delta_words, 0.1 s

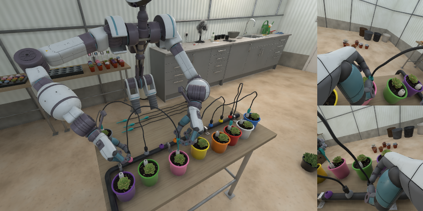R -156 563 446, 67 71 22, 30 0 -95, 0, tips 24 43 133, 27 72 136, 9 56 78. L 75 475 440, -63 71 -32, -46 0 89, 0, tips 22 -43 133, 27 -71 136, 9 -55 79. Base. Camera 637, -2 54 84, 100 3 0

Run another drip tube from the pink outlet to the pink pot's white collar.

R right 0 tipaway 1t501510496i503486491m500500500 L down 1 tipaway 0t506474484i505526481m500500500
